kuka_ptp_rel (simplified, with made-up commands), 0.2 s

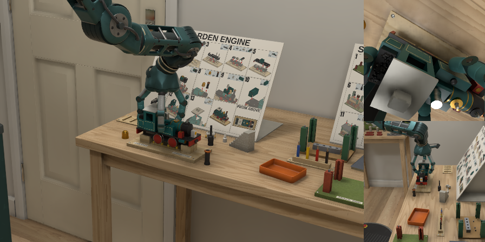R joints 3 28 52 39 -92 73, 508 51 876, 0 0 -100, 20 -98 0, 88, tips 0 -72 152, 38 22 153, -35 20 152. Torso joints 836. Base. Camera -600 -1058 1433, 69 64 -33, 69 -73 2

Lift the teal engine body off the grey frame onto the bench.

PTP_REL {A1 -0.01, A2 0.02, A3 -0.05, A4 0.00, A5 0.02, A6 -0.01}
GRIP(83.3)
SET_index({index_x -3.4, index_y -1.4, index_z 0.0})
SET_middle({middle_x -4.4, middle_y 1.6, middle_z 0.0})
